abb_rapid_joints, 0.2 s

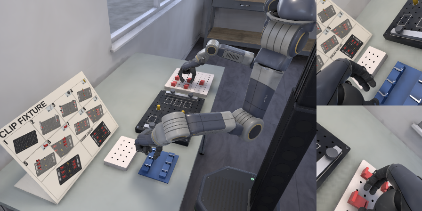R joints 9 -5 -12 105 -3 -64 3, 439 -178 43, -1 0 -100, 100 0 -1, 31, tips 15 23 125, 24 70 125, 6 69 125, -10 40 66, -21 39 60. L joints 60 21 -12 86 39 -93 -67, 410 435 81, 0 0 -100, -90 43 0, 20, tips 15 -29 124, 24 -64 125, 6 -64 125, -10 -40 66, -22 -39 59. Torso joints 724. Base. Camera 196 962 709, 28 -76 -59, -94 -35 1
T_ROB_R: MoveAbsJ [8.7,-5.0,-11.8,105.4,-3.2,-64.0,3.2], vmax, fine, tool0;
T_ROB_R: g_MoveTo 31.1;
T_ROB_R: Set_thumb [15.0,23.4,124.6];
T_ROB_R: Set_index [23.5,69.5,124.9];
T_ROB_R: Set_middle [6.1,69.3,124.9];
T_ROB_R: Set_ring [-9.7,39.9,66.3];
T_ROB_R: Set_little [-21.0,38.8,59.6];
T_ROB_L: MoveAbsJ [59.6,20.6,-11.5,85.9,39.1,-92.8,-66.9], vmax, fine, tool0;
T_ROB_L: g_MoveTo 19.6;
T_ROB_L: Set_thumb [14.7,-29.4,124.3];
T_ROB_L: Set_index [24.0,-64.0,125.3];
T_ROB_L: Set_middle [6.3,-64.1,124.8];
T_ROB_L: Set_ring [-10.1,-40.1,66.1];
T_ROB_L: Set_little [-21.6,-39.5,59.1];
Set_torso [724.2];
Set_base [0.0,0.0,0.0];

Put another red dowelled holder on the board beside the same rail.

T_ROB_R: MoveAbsJ [8.7,-5.3,-11.7,105.2,-3.1,-63.4,3.2], vmax, fine, tool0;
T_ROB_R: g_MoveTo 31.3;
T_ROB_R: Set_thumb [14.2,23.9,124.6];
T_ROB_R: Set_index [23.5,69.7,124.9];
T_ROB_R: Set_middle [6.1,69.4,124.8];
T_ROB_R: Set_ring [-9.8,39.9,65.7];
T_ROB_R: Set_little [-20.8,38.8,59.7];
T_ROB_L: g_MoveTo 19.7;
T_ROB_L: Set_thumb [14.9,-29.8,124.4];
T_ROB_L: Set_index [24.0,-63.9,125.4];
T_ROB_L: Set_middle [6.3,-63.5,124.8];
T_ROB_L: Set_ring [-10.2,-40.1,65.9];
T_ROB_L: Set_little [-21.4,-39.5,59.1];
Set_base [0.0,-0.1,0.0];
